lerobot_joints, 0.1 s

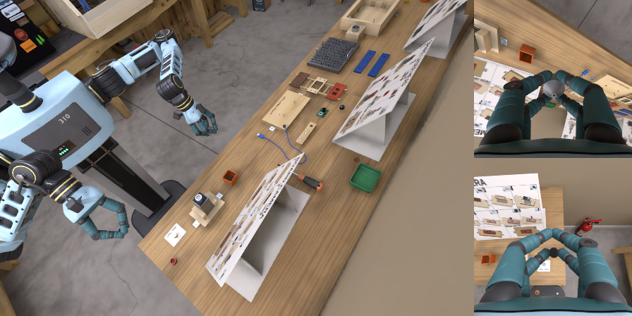R joints 81 18 -54 96 43 -103 144, 587 -53 352, 67 4 -74, 6 -100 0, 0, tips 19 -6 130, 19 4 131, -19 15 131, -19 -12 131. L joints 108 91 -104 132 -109 81 162, 428 364 194, 38 14 -91, -48 87 -7, 3, tips 19 11 130, 19 -9 130, -19 -7 130, -19 9 130. Torso joints 751. Base. Camera 982 73 861, -48 31 -82, 74 65 -18
{"right_j1.pos": 80.7, "right_j2.pos": 18.0, "right_j3.pos": -54.1, "right_j4.pos": 96.2, "right_j5.pos": 43.4, "right_j6.pos": -102.5, "right_j7.pos": 143.6, "right_grip.pos": 0, "right_thumb_x.pos": 18.6, "right_thumb_y.pos": -6.5, "right_thumb_z.pos": 129.9, "right_index_x.pos": 18.6, "right_index_y.pos": 4.5, "right_index_z.pos": 130.6, "right_middle_x.pos": -18.6, "right_middle_y.pos": 14.7, "right_middle_z.pos": 130.7, "right_ring_x.pos": -18.6, "right_ring_y.pos": -11.8, "right_ring_z.pos": 130.8, "left_j1.pos": 107.8, "left_j2.pos": 91.1, "left_j3.pos": -104.0, "left_j4.pos": 132.0, "left_j5.pos": -108.9, "left_j6.pos": 81.4, "left_j7.pos": 161.9, "left_grip.pos": 3, "left_thumb_x.pos": 19.0, "left_thumb_y.pos": 11.0, "left_thumb_z.pos": 129.8, "left_index_x.pos": 18.6, "left_index_y.pos": -8.5, "left_index_z.pos": 129.9, "left_middle_x.pos": -18.6, "left_middle_y.pos": -7.0, "left_middle_z.pos": 129.8, "left_ring_x.pos": -18.6, "left_ring_y.pos": 9.2, "left_ring_z.pos": 129.7, "t1.pos": 750.7, "forward.pos": 0.0, "left.pos": 0.0, "turn_left.pos": 0.0}

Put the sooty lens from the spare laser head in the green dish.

{"right_j1.pos": 80.8, "right_j2.pos": 17.6, "right_j3.pos": -54.3, "right_j4.pos": 95.6, "right_j5.pos": 43.2, "right_j6.pos": -102.4, "right_j7.pos": 143.5, "right_grip.pos": 0, "right_thumb_x.pos": 18.6, "right_thumb_y.pos": 1.5, "right_thumb_z.pos": 126.1, "right_index_x.pos": 18.6, "right_index_y.pos": -9.5, "right_index_z.pos": 123.1, "right_middle_x.pos": -18.6, "right_middle_y.pos": -1.8, "right_middle_z.pos": 123.8, "right_ring_x.pos": -18.6, "right_ring_y.pos": 5.3, "right_ring_z.pos": 123.0, "left_j1.pos": 107.7, "left_j2.pos": 91.2, "left_j3.pos": -104.1, "left_j4.pos": 131.7, "left_j5.pos": -108.8, "left_j6.pos": 81.1, "left_j7.pos": 161.6, "left_grip.pos": 0, "left_thumb_x.pos": 17.1, "left_thumb_y.pos": 3.0, "left_thumb_z.pos": 126.2, "left_index_x.pos": 22.6, "left_index_y.pos": 5.5, "left_index_z.pos": 123.7, "left_middle_x.pos": -13.6, "left_middle_y.pos": 4.0, "left_middle_z.pos": 124.8, "left_ring_x.pos": -13.6, "left_ring_y.pos": -3.8, "left_ring_z.pos": 123.7, "t1.pos": 750.7, "forward.pos": 3.5, "left.pos": 8.3, "turn_left.pos": 0.0}
